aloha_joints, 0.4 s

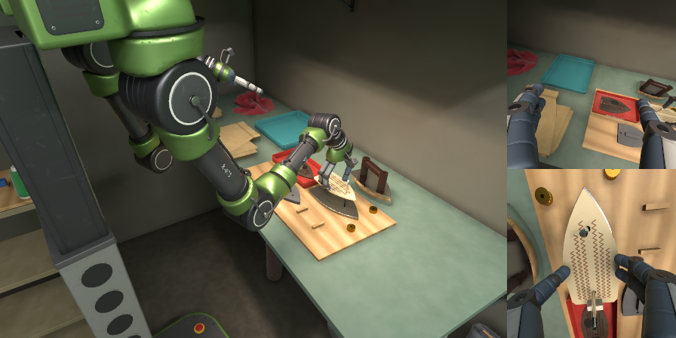R joints -10 20 92 -13 -74 -161, 638 -148 997, -1 -1 -100, -99 17 1, 63, tips 0 -39 145, 12 40 147, -12 41 147. L joints 14 9 142 52 -100 90, 550 223 1259, 82 0 -58, 0 -100 1, 126, tips 0 75 145, 12 -74 147, -12 -74 147. Torso joints 729. Base. Camera -109 -708 1646, 49 68 -55, 79 -61 -4
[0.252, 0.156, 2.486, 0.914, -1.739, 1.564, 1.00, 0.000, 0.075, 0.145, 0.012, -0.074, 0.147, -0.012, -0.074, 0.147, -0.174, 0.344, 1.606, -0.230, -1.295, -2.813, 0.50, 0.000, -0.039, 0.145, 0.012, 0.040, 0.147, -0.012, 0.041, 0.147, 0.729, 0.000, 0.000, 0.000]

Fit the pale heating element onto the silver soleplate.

[0.252, 0.156, 2.486, 0.914, -1.739, 1.564, 1.00, 0.000, 0.075, 0.145, 0.012, -0.074, 0.147, -0.012, -0.074, 0.147, -0.174, 0.330, 1.563, -0.235, -1.238, -2.799, 0.38, 0.000, -0.012, 0.138, 0.012, 0.017, 0.143, -0.012, 0.020, 0.143, 0.729, 0.000, 0.000, 0.000]
